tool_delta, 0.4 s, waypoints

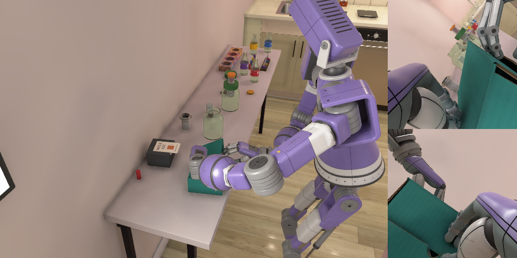R 127 928 1110, -79 60 13, -59 -80 10, 18, tips 15 30 125, 21 63 126, 4 63 125, -12 64 122. L -4 912 1075, -22 86 46, -19 42 -89, 0, tips 14 -43 124, 21 -52 126, 4 -52 125, -13 -51 122. Base. Camera 1023, -1 57 82, 100 2 0

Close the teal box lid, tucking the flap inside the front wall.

R499488506495500500501t500500500i501502501m500501500r500500500 L505503506499500500500t502486494i499509496m500504499r500499500 B500500500
